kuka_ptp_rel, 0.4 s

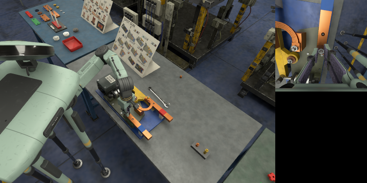R joints 17 103 67 123 -114 -102 152, 285 -360 106, 0 1 -100, -90 44 0, 16. Torso joints 614. Base. Camera -237 -572 1005, 60 17 -79, 28 -96 0

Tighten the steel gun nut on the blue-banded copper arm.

PTP_REL {A1 -0.17, A2 0.29, A3 0.01, A4 0.22, A5 0.03, A6 0.32, A7 -2.23}
GRIP(31.2)
